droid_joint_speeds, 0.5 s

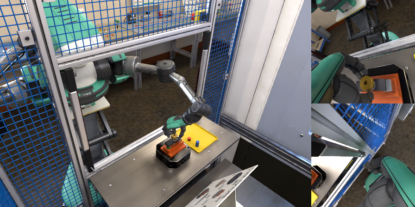R joints 107 58 -32 139 -58 109 -7, 281 -107 378, 18 79 -58, 35 -60 -72, 96, tips 15 -12 123, 21 106 124, 4 106 125, -13 107 122, -28 104 102. L joints 108 35 -103 53 129 -111 -127, 543 252 135, -1 0 -100, 86 51 -1, 35, tips 15 -21 125, 24 -72 125, 6 -71 125, -10 -43 56, -22 -41 51. Torso joints 192. Base. Camera 1100 -258 821, -67 48 -56, 57 82 2

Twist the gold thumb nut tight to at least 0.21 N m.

[0.00, 0.00, 0.00, 0.00, 0.00, 0.00, 0.00, 0.00, 0.000, 0.000, 0.000, 0.000, 0.000, 0.000, 0.000, 0.000, 0.000, 0.000, 0.000, 0.000, 0.000, 0.000, 0.000, 0.09, 0.68, 0.01, 0.79, 0.13, 1.05, 1.55, 0.60, 0.000, -0.003, 0.000, 0.000, 0.000, 0.000, 0.000, 0.000, 0.000, 0.000, 0.004, 0.017, 0.002, 0.004, 0.011, -0.001, 0.000, 0.000, 0.000]
